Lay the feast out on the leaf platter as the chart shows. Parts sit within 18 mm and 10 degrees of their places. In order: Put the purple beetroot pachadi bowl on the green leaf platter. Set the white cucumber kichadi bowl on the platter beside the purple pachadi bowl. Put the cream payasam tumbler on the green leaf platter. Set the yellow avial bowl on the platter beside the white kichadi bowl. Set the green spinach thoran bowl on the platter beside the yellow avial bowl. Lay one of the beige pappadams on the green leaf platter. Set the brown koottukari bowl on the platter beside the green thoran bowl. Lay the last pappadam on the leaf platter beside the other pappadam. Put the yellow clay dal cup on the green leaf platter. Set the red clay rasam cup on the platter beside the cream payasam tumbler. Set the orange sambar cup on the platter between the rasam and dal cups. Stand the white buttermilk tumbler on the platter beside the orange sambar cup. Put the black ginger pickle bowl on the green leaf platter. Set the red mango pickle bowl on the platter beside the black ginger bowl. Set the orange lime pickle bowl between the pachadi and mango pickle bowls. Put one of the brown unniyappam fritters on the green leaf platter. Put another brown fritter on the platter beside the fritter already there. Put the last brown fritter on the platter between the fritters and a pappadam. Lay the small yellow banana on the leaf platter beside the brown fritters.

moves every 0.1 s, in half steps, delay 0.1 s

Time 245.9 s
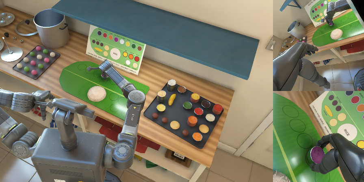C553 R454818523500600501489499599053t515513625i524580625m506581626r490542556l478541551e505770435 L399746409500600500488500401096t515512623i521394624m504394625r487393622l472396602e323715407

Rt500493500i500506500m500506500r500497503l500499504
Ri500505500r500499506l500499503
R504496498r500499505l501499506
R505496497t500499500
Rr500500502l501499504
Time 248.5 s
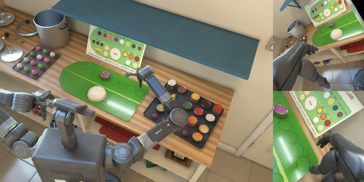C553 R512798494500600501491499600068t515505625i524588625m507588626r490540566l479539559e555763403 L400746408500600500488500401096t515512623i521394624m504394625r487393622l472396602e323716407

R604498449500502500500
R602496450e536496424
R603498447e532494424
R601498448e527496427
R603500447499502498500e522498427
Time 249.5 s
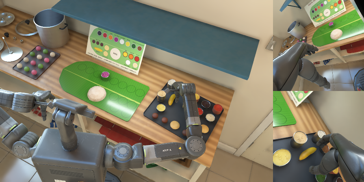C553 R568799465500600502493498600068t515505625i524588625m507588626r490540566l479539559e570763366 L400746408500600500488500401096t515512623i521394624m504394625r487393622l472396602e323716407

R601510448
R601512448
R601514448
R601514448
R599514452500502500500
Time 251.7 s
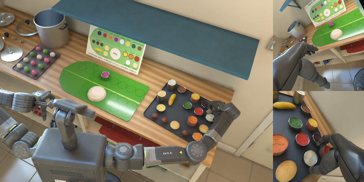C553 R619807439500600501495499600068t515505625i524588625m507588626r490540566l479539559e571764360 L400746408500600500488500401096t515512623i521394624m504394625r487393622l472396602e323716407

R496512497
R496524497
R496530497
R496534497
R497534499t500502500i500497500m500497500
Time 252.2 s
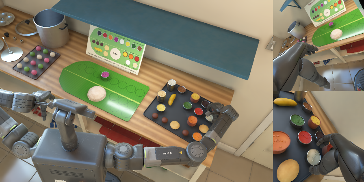C553 R619813439500600501495499600068t515505625i524588625m507588626r490540566l479539559e571765359 L400746408500600500488500401096t515512623i521394624m504394625r487393622l472396602e323716407

R499528498t500508500i500492500m500492500
R500518500t500511500i500488500m500488500
R497508499t500511500i500489500m500489500
Rt500508500i500495500m500494500
Rt500501500i499500500m500499500
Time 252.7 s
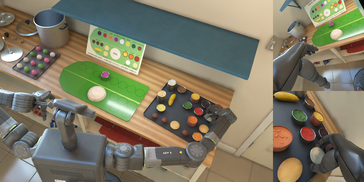C553 R619819439500600501495499600050t515513625i524577626m507578626r490540566l479539559e571766358 L400746408500600500488500401096t515512623i521394624m504394625r487393622l472396602e323716407

Rt501507499i499498499m500497498r500501499l500500499
Rt501512498i499495499m500494498r500500497l500500497
R500496500l501500497
R498490501t501513498i499492499m500492498r500500497
R498482501r500500497l501501498
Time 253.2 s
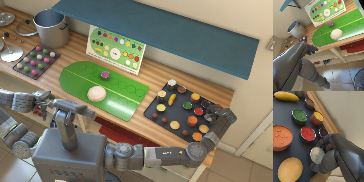C553 R619819439500600501495499600049t515514624i524577625m507578625r490540563l479539557e571766358 L400746408500600500488500401096t515512623i521394624m504394625r487393622l472396602e323716407

R497470499l500500498
R497460499r500500497l500500498
R497456499t500514499m500493499r500500497l500500498
R498460501
R498474501r500501498l500501498
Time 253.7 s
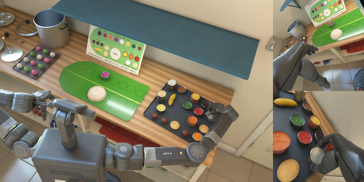C553 R619811439500600501495499600048t515514624i524576625m507577625r490540559l479539554e571765358 L400745408500600500488500401096t515512623i521394624m504394625r487393622l472396602e323716407

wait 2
Rt501514498i500494499r499501498l500501499
hold
R492494502
R481488508r500502499l500501499
R459480517
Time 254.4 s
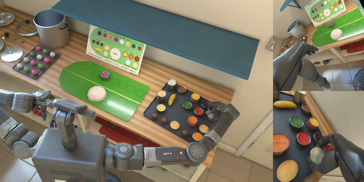C553 R619809439500600501495499600048t515514624i524576625m507578625r490541556l478541551e571765358 L400746408500600500488500401096t515512623i521394624m504394625r487393622l472396602e323716407

R436476530
R413472542500502500500
R403468547
R396466551500502500500
R394466552500502500500
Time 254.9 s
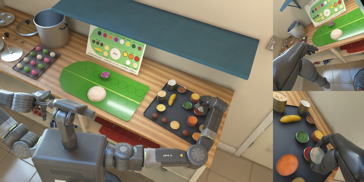C553 R605804446500600501496499600048t515514624i524576625m507578625r490543556l478542550e571764355 L400746408500600500488500401096t515512623i521394624m504394625r487393622l472396602e323716407

R394468552
R393470550501502502500
R393476550
R391482551500504500500
R391490554e493502551
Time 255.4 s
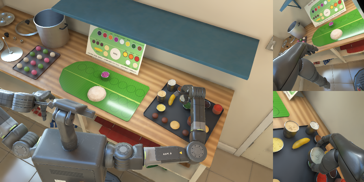C553 R575796461500600501498499600048t515514624i524576625m507578625r490543556l478542550e570764361 L400746408500600500488500401096t515512623i521394624m504394625r487393622l472396602e323716407

R392494553
R392496553501502502500
R390498552
R390498552500502500500
R391496551500502500500
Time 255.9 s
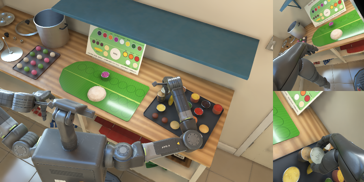C553 R548795475500600501500499600048t515514624i524576625m507578625r490543556l478542550e568766377 L400746408500600500488500401096t515512623i521394624m504394625r487393622l472396602e323715407

R391496551500504500500e465498582
R391498551e461496580
R393496550
R393498550500502500500
R393498550
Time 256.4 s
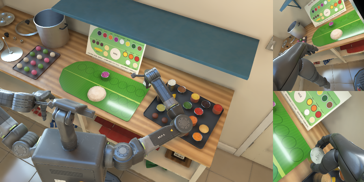C553 R520795489500600501502499600048t515514624i524576625m507578625r490543556l478542550e558766398 L400746409500600500488500401096t515512623i521394624m504394625r487393622l472396602e323716407

R391504551502502499500
R395514549502502499500e430500572
R396526547e425502567
R398538548500504500500e420508563
R402546546
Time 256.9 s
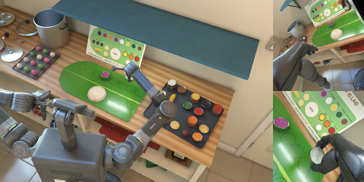C553 R496797502500600501504499600048t515514624i524576625m507578625r490543556l478542550e541767418 L399746409500600500488500401096t515512623i521394624m504394625r487393622l472396602e323715407

R408552545
R421554538503502501500
R439554526
R461546516
R481536508
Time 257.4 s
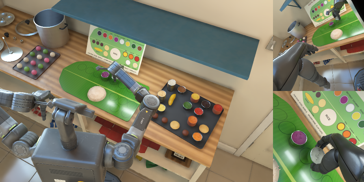C553 R471812514500600501506499600048t515514624i524576625m507578625r490543556l478542550e522772429 L399746409500600500488500401096t515512623i521394624m504394625r487393622l472396602e323715407

R495522503t501510499i499495500m499494499
R501512497500500500500t500503500i500498500m500498500
R501504497t500499500i500501500m500501500
Rt500499500i500501500
Rt500499500i500502500m500502500
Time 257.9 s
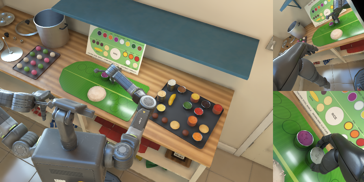C553 R469818515500600501506499600049t515513625i524577625m506578626r490543556l478542550e519775430 L399746408500600500488500401096t515512623i521394624m504394625r487393622l472396602e323715407

Rt500498500i500503500m500503500
Rt500495500i500507500m500506500r500499501l500499501
Rt500494500i500508500m500508500r500499502l501497503
Rm500506500r500498506l500499504
R503496496t500498500i499503500r500499504l501498504
R504496495r500497504l500499505
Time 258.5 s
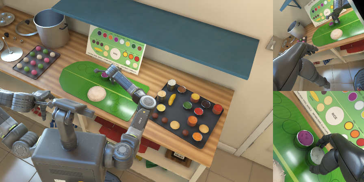C553 R468818515500600501506499600065t515506625i524586625m507587626r490542558l478540553e519775430 L399746409500600500488500401096t515512623i521394624m504394625r487393622l472396602e323715407

Rr500499505
Rl500500504
R502498499l501500502
Rr500500502
R502492499r500500501
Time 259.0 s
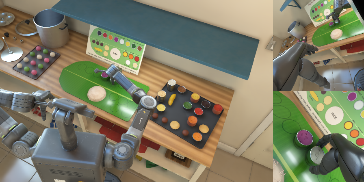C553 R469818515500600501506499600066t515506625i523587625m507587626r490540565l478539559e520775430 L399746409500600500488500401096t515512623i521394624m504394625r487393622l472396602e323715407

R501484497
R506470494
R516456491e516474496
R536444483500498500500i500501500
R557438472500496500500
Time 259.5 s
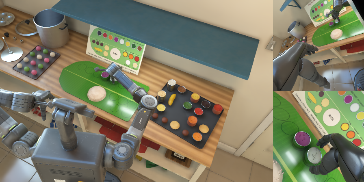C553 R470813515500600501506499600066t515506625i523587625m507587626r490540566l479539559e521773430 L399746409500600500488500401096t515512623i521394624m504394625r487393622l472396602e323715407

R577442461500494500500
R589448455500492500500
R596460451500492500500
R600474449498492501500e579490440
R602486450498492501500e578494433
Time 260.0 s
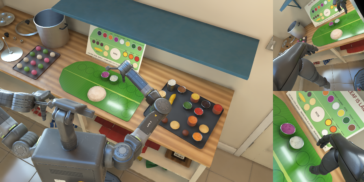C553 R489800505500600502501498600067t515506625i523588625m507587626r490540566l479539559e539768420 L399746408500600500488500401096t515512623i521394624m504394625r487393622l472396602e323715407

R602494450500492500500e571498430
R602498450500492500500
R601498448500492500500
R601498448500492500500
R602498450499494498500
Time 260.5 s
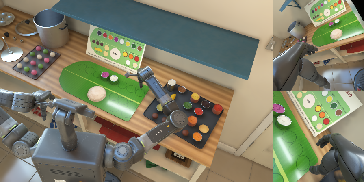C553 R513798493500600502495498600067t515506625i523588625m507587626r490540566l479539559e557768401 L400746409500600500488500401096t515512623i521394624m504394625r487393622l472396602e323716407

R599498452497494499500
R596498451498492501500
R584498457500492500500
R566498467e518490449
R542500477500498500500
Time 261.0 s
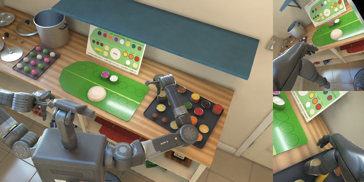C553 R539798480500600501488499599067t515506625i523588625m507587626r490540566l479539559e566768382 L400746408500600500488500401096t515512623i521394624m504394625r487393622l472396602e323716407

R523500488500498500500
R508502494
hold
R497498499
hold
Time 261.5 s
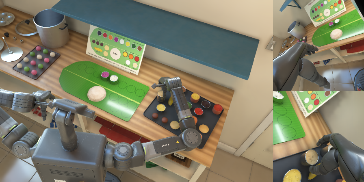C553 R547799476500600501486499599067t515506625i523588625m507587626r490540566l479539559e567767377 L400746408500600500488500401096t515512623i521394624m504394625r487393622l472396602e323715407

hold
hold
hold
R496498500
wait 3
R499508498
R498518496
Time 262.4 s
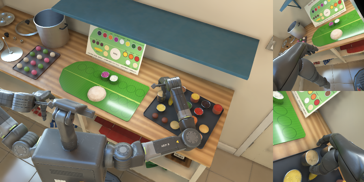C553 R546799476500600501486499599067t515506625i523588625m507587626r490540566l479539559e567767378 L400746408500600500488500401096t515512623i521394624m504394625r487393622l472396602e323715407

R498532496
R499536498t500502500i500498500m500497500
R499534498t500508500i500492500m500492500
R499524498t500511500i500488500m500488500
R497514499t500511500i500489500m500493500
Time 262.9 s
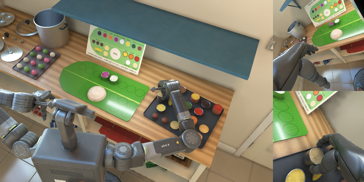C553 R547807476500600501486499599062t515508625i523585625m507585626r490540566l479539559e568769376 L400746408500600500488500401096t515512623i521394624m504394625r487393622l472396602e323715407

Rt500503500i500495500m500494500
Rt500502500i500499500m500498500
R499498498t501509499i500497500m500495499r500501498l500501499
Rt501516498i499494499m500493498r500500497l500500497
Rt501518497i499493498m500492497l501500497
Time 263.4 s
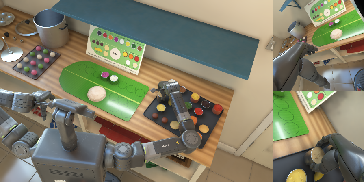C553 R546809476500600501486499599049t515514625i524577626m506578626r490540566l479539559e568769376 L400746408500600500488500401096t515512623i521394624m504394625r487393622l472396602e323715407

R498492501t501519497i499490498m500490497r500500497l501500497
R498482501r500500497
R497468499l500500498
R499458498r500500497l500500498
R497454499
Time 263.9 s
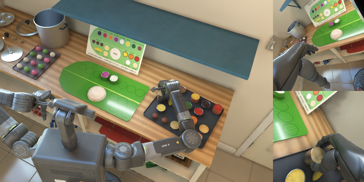C553 R547806476500600501486499599047t515515624i524577625m507577625r490540561l479539555e568769376 L400746408500600500488500401096t515512623i521394624m504394625r487393622l472396602e323715407

R497460499r500501497l500501498
R497474499
R499488498
Rr499501498l500501499
hold
hold
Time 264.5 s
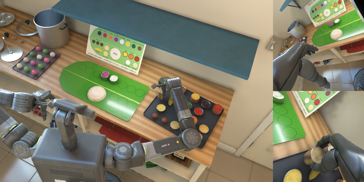C553 R547799476500600501486499599047t515515624i524577625m507577625r490541557l479540552e567767377 L400746408500600500488500401096t515512623i521394624m504394625r487393622l472396602e323715407

R494492497
R485488492500498500500r500502499l500501499
R466484484500494500500
R446484475500492500500
R424488464500488500500
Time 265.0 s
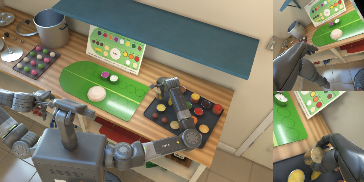C553 R544798475500600501484499599047t515515624i524577625m507577625r490543556l478542551e568767377 L400746408500600500488500401096t515512623i521394624m504394625r487393622l472396602e323715407

R408492456500486500500
R401496451500484500500e502494495
R399496452500484500500e499494503
R399496452500484500500e498496508
R399498452498482501500
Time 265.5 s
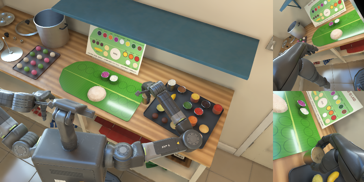C553 R519797463500600502471498596047t515515624i524577625m507577625r490543556l478542551e568766375 L400746408500600500488500401096t515512623i521394624m504394625r487393622l472396602e323715407

R402506453498482501500
R404516456498484501500
R418526462500488500500
R433532468500490500500
R456534478500492500500
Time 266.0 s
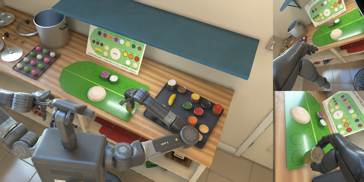C553 R495801453500600501458499591047t515515624i524576625m507577625r490543556l478542551e566768381 L400746408500600500488500401096t515512623i521394624m504394625r487393622l472396602e323715407

R475532486
R490524494
R496518497t501514498i499493500m500493499
R500510500t500505500i500498500m500497500
R500504500t500499500i500501500m500501500
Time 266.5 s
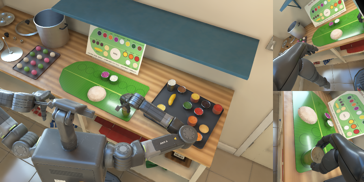C553 R490808450500600501456499590047t515515624i524577626m507577625r490543556l478542551e565771383 L400746408500600500488500401096t515512623i521394624m504394625r487393622l472396602e323715407

Rt500499500
Rt500498500i500502500m500502500
Rt500498500i500502500m500502500
Rt500494500i500506500m500506500r500499501l500499501
Rt500494500i500508500m500507500r500499502
Rr500498506l501498505
Rt500500499i500501500m500501500r500499504l501499503
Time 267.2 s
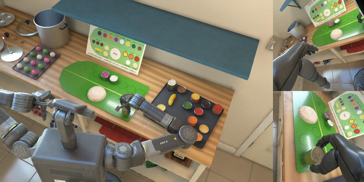C553 R490809450500600501456499590060t515509625i524584625m507584625r490542557l478541551e565772383 L400746408500600500488500401096t515512623i521394624m504394625r487393622l472396602e323715407

R500494500t500498500i500502500m500503500r500498504l501498506
R500486500r500499505
R502474499l500499504
R504464500
R522460502500504500500r500500502e506478490
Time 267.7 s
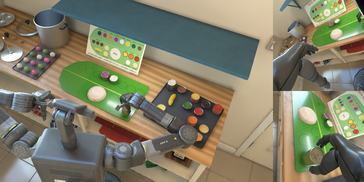C553 R491806450500600501456499590068t515505625i524588625m507588625r490540564l479539558e565771383 L400746408500600500488500401096t515512623i521394624m504394625r487393622l472396602e323715407

R540460506500508500500
R565468506500514500500
R584482509500518500500
R599496511500522500500
R604508512500522500500
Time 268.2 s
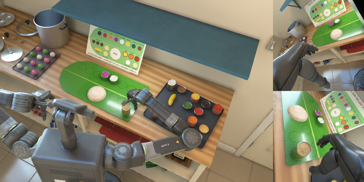C553 R503798452500600501464499593068t515505625i524588625m507589625r490540566l478539559e568767376 L400746408500600500488500401096t515512623i521394624m504394625r487393622l472396602e323716407

R605518514500522500500
R602522513500522500500
R599526511500522500500
R597528512502522499500
R583528510501518497500
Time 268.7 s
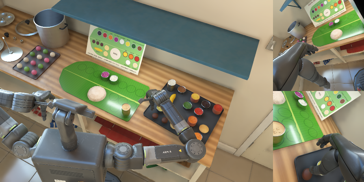C553 R527802455499600501481499598068t515505625i524588625m507589625r490540566l478539559e570765362 L400746408500600500488500401096t515512623i521394624m504394625r487393622l472396602e323716407

R561526508499514498500
R540520506500508500500
R520514503502504499500
R507506501
hold
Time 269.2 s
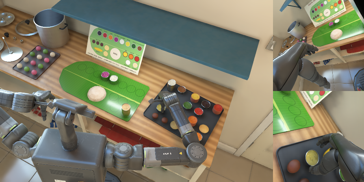C553 R545809457499600501494499600068t515505625i524588625m507589625r490540566l478539559e571765357 L400746408500600500488500401096t515512623i521394624m504394625r487393622l472396602e323716407

R497498499
hold
hold
R497504499
R497512499
R497524499
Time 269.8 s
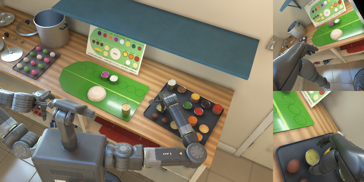C553 R545811456500600501494499600068t515505625i524588625m507589625r490540566l478539559e571765357 L400746408500600500488500401096t515512623i521394624m504394625r487393622l472396602e323716407

R497532499m500499500
R497534499t500505500i500494500m500494500
R497526499t500511500i500488500m500488500
R498516501t500511500i500488500m500488500
Rt500510500i500495500m500495500
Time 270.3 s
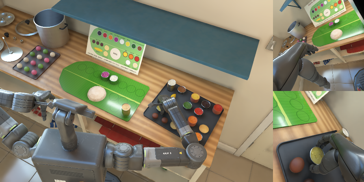C553 R545818456500600502494498600054t515512625i524580626m507581626r490540566l478539559e571766357 L400746408500600500488500401096t515512623i521394624m504394625r487393622l472396602e323716407

Rt500499500
R499498498t500504499i499498499m499498499r500500499
Rt501509498i499495499m499494498r500500497l501501498
Rt501513498i499494499m500493498
R498494501m500494499r500500497l501501497
R498486501t500513499i499493500m500493499r500500497
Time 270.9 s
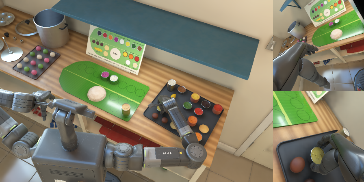C553 R545819456500600501494499600049t515514624i524577625m506578625r490540564l479540557e571766357 L400746408500600500488500401096t515512623i521394624m504394625r487393622l472396602e323716407

R498474501r500500497l500500498
R497464499r500500497l500500498
R497458499r500500497l500500498
R497458499
R498468501r500501497l500501498
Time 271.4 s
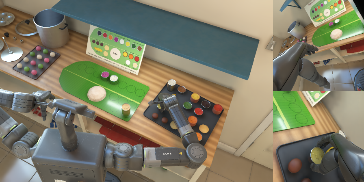C553 R545813456500600502494498600048t515514624i524576626m506577625r490540560l479540554e571766357 L400746408500600500488500401096t515512623i521394624m504394625r487393622l472396602e323716407

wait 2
Rr500501499l500501498
hold
R496496500
R489496506500502500500r499501499
R475498518
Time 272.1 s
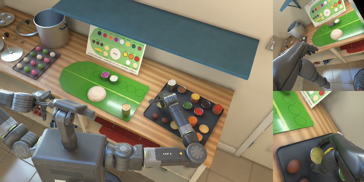C553 R545809457500600501494499600048t515514624i524576626m506577625r490541557l478542551e571765357 L400746408500600500488500401096t515512623i521394624m504394625r487393622l472396602e323716407

R457498534500502500500e496506548
R438498549500504500500
R420496563499504498500
R410500569499504498500
R409496571500506500500
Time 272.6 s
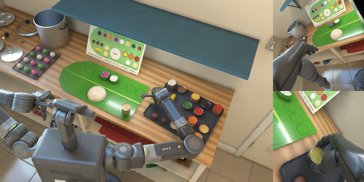C553 R533809466500600501497499600048t515514624i524576626m506577625r490542556l478542551e569768372 L400745408500600500488500401096t515512623i521394624m504394625r487393622l472396602e323715407

R409496571500506500500
R409496571502506499500
R408498570502504499500e444506598
R408498570500504500500e436502593
R409498571500504500500e430502590
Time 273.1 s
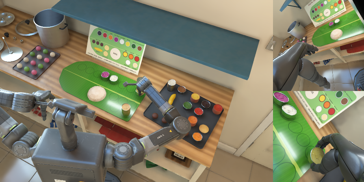C553 R512809484500600501501499600048t515514624i524576626m506577625r490542556l478542551e557772399 L400746409500600500488500401096t515512623i521394624m504394625r487393622l472396602e323716407

R411500571502506499500e423500584
R418508562502506499500
R429514554
R447526540503502501500t499513499i500493499r500501500
R466532525
